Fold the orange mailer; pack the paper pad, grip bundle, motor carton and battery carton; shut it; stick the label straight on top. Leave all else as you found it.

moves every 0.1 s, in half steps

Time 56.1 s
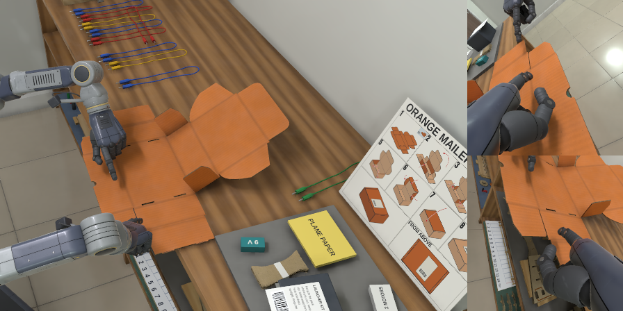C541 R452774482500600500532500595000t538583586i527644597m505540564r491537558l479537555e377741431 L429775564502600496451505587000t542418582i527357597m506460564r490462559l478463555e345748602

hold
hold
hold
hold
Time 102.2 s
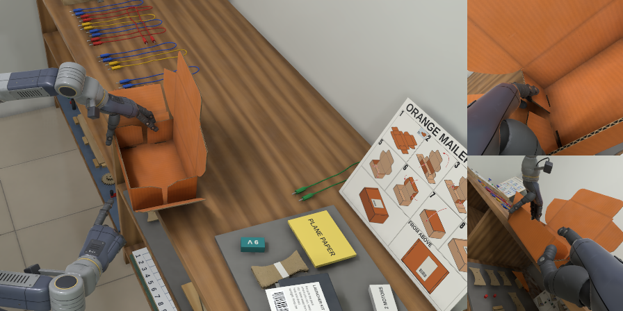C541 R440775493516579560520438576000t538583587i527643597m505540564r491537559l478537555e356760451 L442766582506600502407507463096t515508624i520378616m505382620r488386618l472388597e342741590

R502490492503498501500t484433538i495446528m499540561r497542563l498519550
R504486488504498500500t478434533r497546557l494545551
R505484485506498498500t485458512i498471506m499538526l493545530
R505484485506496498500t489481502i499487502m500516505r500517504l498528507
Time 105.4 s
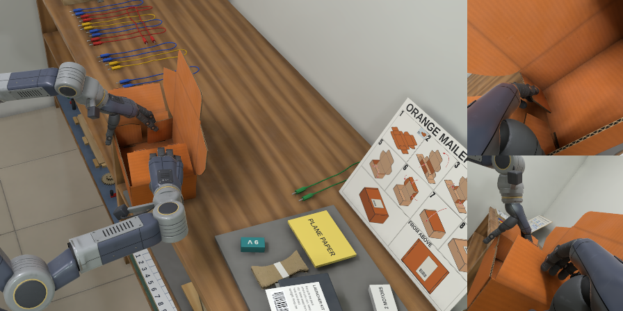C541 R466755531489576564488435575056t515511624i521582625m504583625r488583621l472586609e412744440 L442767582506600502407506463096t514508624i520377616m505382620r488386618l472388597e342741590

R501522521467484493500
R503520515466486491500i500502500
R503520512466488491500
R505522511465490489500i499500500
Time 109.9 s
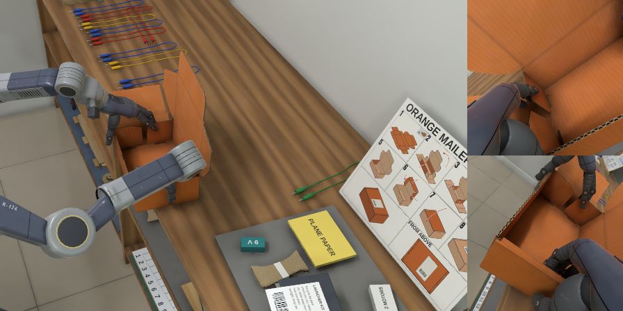C541 R473772532500600500469500595021t515533623i521569625m504570625r488569621l473567609e430722454 L442767582506600502407507463096t514508624i520377616m505382621r488386618l472388597e342741590

hold
Rt503524491i500486496m500492498
Rt503525490
Rt503526489i500486496r500498500
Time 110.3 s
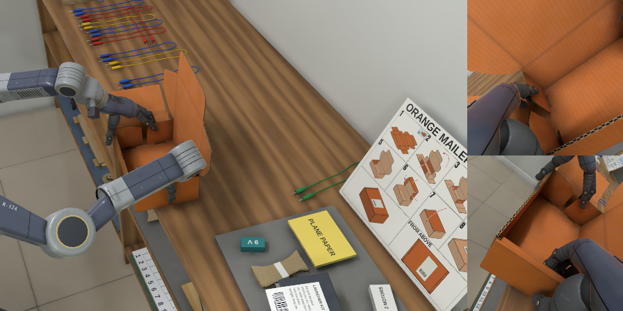C541 R473772532500600500469500595020t515533623i521568625m504569625r488569621l473567609e430722454 L442767582506600502407507463096t514508624i520377616m505382621r488386618l472388597e342741590

hold
Rt504527488i499484495m500492497r500497500
Rt504528488i499483495m500490497l500499500
Rt504529487i499483495r500496499
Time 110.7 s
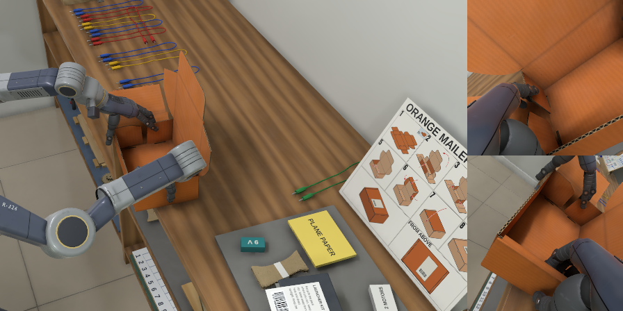C541 R473772532500600500469500595016t516536623i521566625m504567625r488567621l473566609e430722454 L442767582506600502407507463096t514508624i520377616m505382621r488386618l472388597e342741590

hold
Rt504529486i499483494m500491497r500496499l500498500
Rt504528486i499482494m500491497
Rt504526486i500483494m501492497l500498500
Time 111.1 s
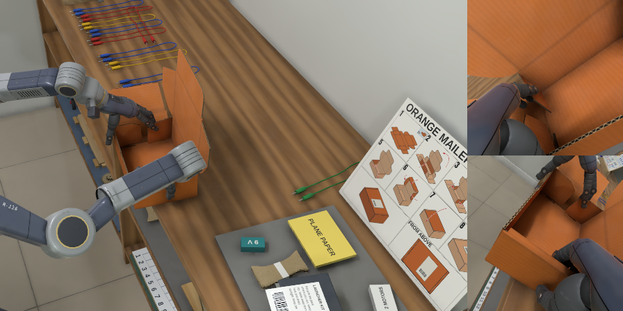C541 R473772532500600500469500595004t516544620i520562624m504563624r488564620l473564609e430723454 L442767582506600502407507463096t514508624i520377615m505382621r488386618l472388597e342741590

Rt504524487i500483494m501492497r500498500l500498500
Ri500482493m501491497
Rt503525487r500497500l500498500 L496488498
L495476496
L493464497e507484515
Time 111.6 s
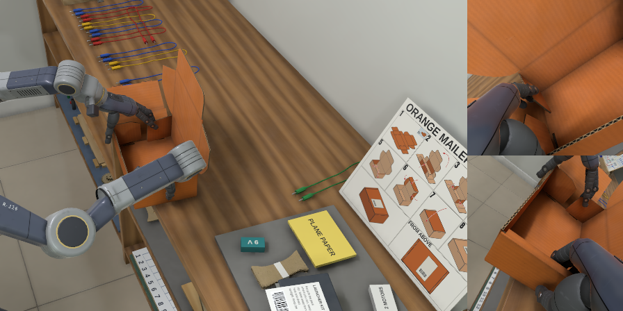C541 R472772532500600500469500595004t516543621i521561624m505562624r488563621l472563610e430723454 L442764581506600502407507463096t515508624i520377615m505382621r488386618l472388597e342741591

Rt504526486m500491496r500496499l500497499 L491456497500502500500e508482516
L491450497502506499500e506482517
L491450494501512497500e506482517
Rt504528485i499483494m500491497 L494456494500520496500e500482519
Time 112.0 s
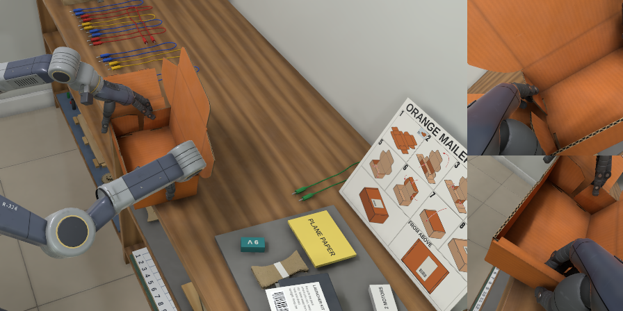C541 R472772532500600500469500595004t516541622i521560624m504561623r488562621l472560609e430722454 L440755581507600503406507467096t515508624i520377616m504382621r488386618l472388597e343737594

L500462493500530496500e496482517
L503468491500534496500e496482517
Rt504531483i499485494m500493497l500499500 L505470492500536496500m507500500
L505470492500536496500m508498500
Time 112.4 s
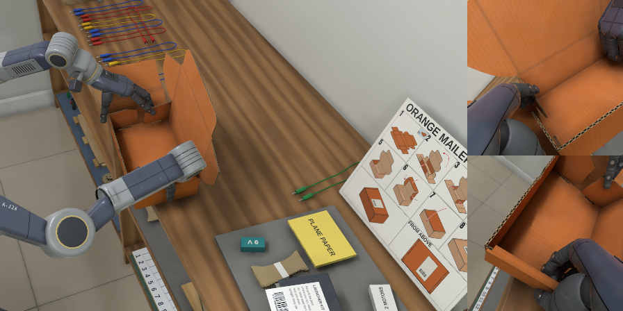C541 R473772532500600501469499595005t516540623i521559624m504561623r488561620l473560609e430722453 L441748580510600501401510490096t515507624i522376615m501384621r487386618l472388597e343733598

L503468491498536494500i495501500m508497499
L503470491498538494500i494502501m509495499
Rt503529484i500481493m501491497l500499500 L502472496500536496500i498500500m502501500
L501480497500522496500
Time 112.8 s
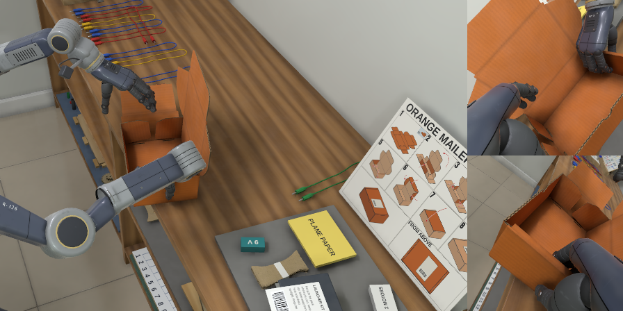C541 R472772532500600500469500595003t516544621i520562625m504561624r488560620l473559609e430722454 L442741578513599498402513517096t515507624i519377615m507381621r488386618l472388597e343729601

Rt503527485i500479491m501490496r500497499 L499492498499508498500
hold
hold
hold
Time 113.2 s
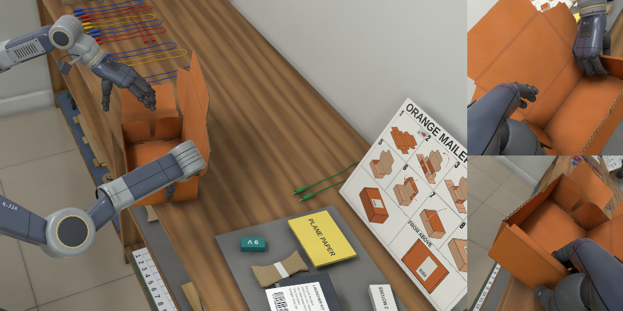C541 R473772532500600500469500595003t517543622i522562625m504561624r487560620l473558609e430722454 L442740578514599497403514521096t515507624i519377615m507383621r487386618l472388597e343729602

hold
Rt501527486i498480492l500499500
R498496497
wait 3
Lt517496499i503512506m497514504r500513504l500506505
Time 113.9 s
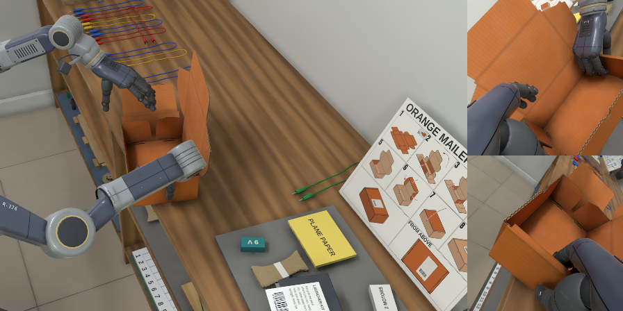C541 R472772532500600500469500595003t517543622i519562625m504561624r487560620l472558609e430722453 L442740578514599497403514521096t515507624i519377615m507383621r487386618l472388597e343729602

R499498498 Lt520488500i503516508m497517503r499517505l499509506
Lt518474502i503516507m497517503r498517504l496514508
Lt513467500i502517505m497511503r496517502l496515507
Rt501526486l501500500 Lt511463496i503517504m499517500r497517501l496515506
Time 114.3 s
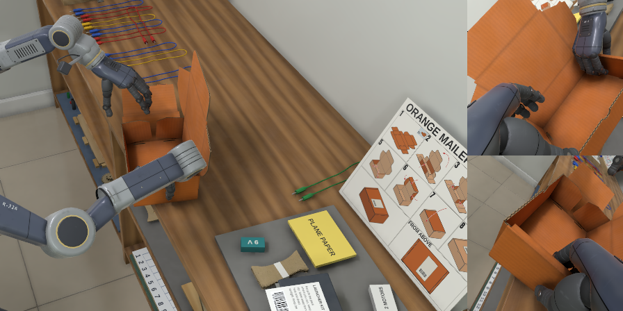C541 R473772532500600500469500595003t517543622i519562625m504561624r487560620l472558609e430722453 L442740578514599497403514521071t536485626i522396624m503401625r485406623l468403606e343729602

Lt508460488i504517503m501517499r499517500l497516505
Lt503461483i503518502m502517499r501517499l498516503
Lt498464479i501517501m501516497r502516497l501515502
Lt496472477i499517499m501516496r502516496l504514501
